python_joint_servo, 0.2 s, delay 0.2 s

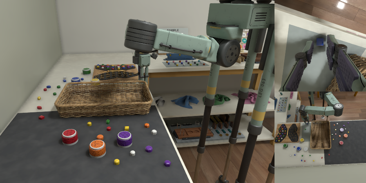R joints -6 103 90 128 80 82 57, 421 -319 39, 0 1 -100, -3 100 1, 27. Torso joints 610. Base. Camera 868 635 437, -37 -84 -40, -92 40 0
arm.servo_j([-0.106, 1.798, 1.573, 2.240, 1.389, 1.435, 0.993])
arm.gripper.move(0.027)
torso.move(0.610)
base.move(0.000, 0.000, 0.000)

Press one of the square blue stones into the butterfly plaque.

arm.servo_j([-0.098, 1.778, 1.620, 2.247, 1.436, 1.409, 0.969])
